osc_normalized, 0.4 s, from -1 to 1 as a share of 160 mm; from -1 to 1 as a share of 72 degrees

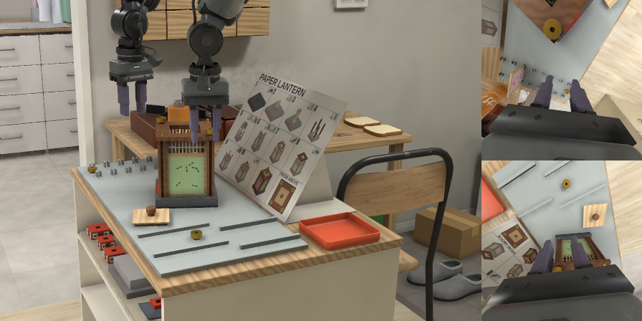R 372 -95 961, 0 0 -100, -97 25 0, 35. L 298 184 964, 1 0 -100, -97 -23 -1, 35. Base. Camera -182 -1397 1362, 42 85 -31, 90 -44 2

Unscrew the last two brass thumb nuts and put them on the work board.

[0.133, 0.211, 0.122, 0.006, 0.000, -0.412, 0.25, 0.166, -0.261, 0.105, 0.004, -0.001, -0.639, 0.25, 0.000, 0.000, 0.000]
